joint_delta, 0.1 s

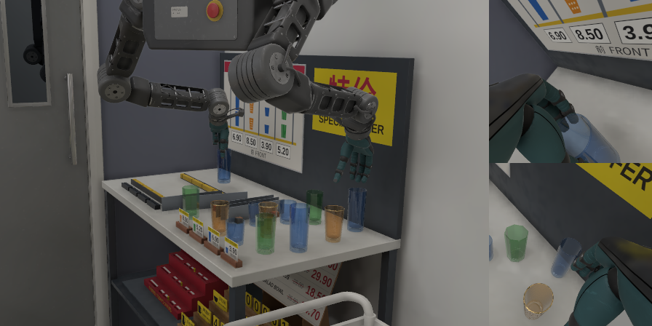R joints -58 2 17 138 32 -55 -10, 195 -284 190, -13 20 -97, 99 -2 -14, 96, tips 15 -12 123, 21 106 124, 4 106 125, -13 107 122. L joints 3 41 -34 104 -1 -71 78, 468 312 146, 1 -1 -100, -82 -57 0, 44, tips 15 -12 124, 24 -73 125, 6 -70 125, -10 -43 56. Torso joints 642. Base. Camera -1128 -829 519, 82 54 -20, 55 -83 1

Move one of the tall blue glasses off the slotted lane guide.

R501500500498501501499500 L553470482421511548459485t501482497i499510498m500508498r500500500 T501 B500500500
